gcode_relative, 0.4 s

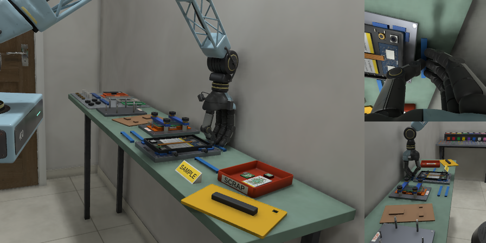R 741 291 29, 0 0 -100, 92 40 0, 0, tips 0 -10 175, 30 6 177, 0 9 178, -30 7 177. Camera 334 -782 360, 25 94 -23, 97 -23 8

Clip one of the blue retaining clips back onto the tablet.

G91 G1 X-0.1 Y-0.4 Z4.2
M100 (thumb) 0.0 5.7 -2.8
M100 (index) 0.0 -3.5 -2.1
M100 (middle) 0.0 -3.1 -1.8
M100 (ring) 0.0 -3.3 -1.1
